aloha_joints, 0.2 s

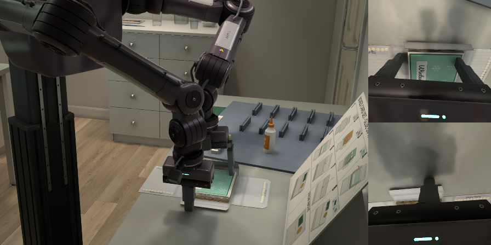R joints 91 4 -126 78 -48 13 50, 468 17 13, -7 13 -99, -89 -45 0, 0. L joints 75 46 -105 111 -69 -26 90, 398 186 20, 11 6 -99, 88 45 13, 104. Torso joints 782. Base. Camera 1105 -742 600, -61 71 -36, 75 66 2
[1.316, 0.802, -1.835, 1.938, -1.210, -0.455, 1.575, 0.94, 1.589, 0.076, -2.207, 1.367, -0.832, 0.235, 0.879, 0.00, 0.782, 0.000, 0.000, 0.000]

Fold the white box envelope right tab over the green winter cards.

[1.304, 0.800, -1.842, 1.923, -1.191, -0.461, 1.565, 0.95, 1.550, 0.175, -2.178, 1.362, -0.740, 0.327, 0.792, 0.00, 0.781, 0.000, 0.000, 0.000]
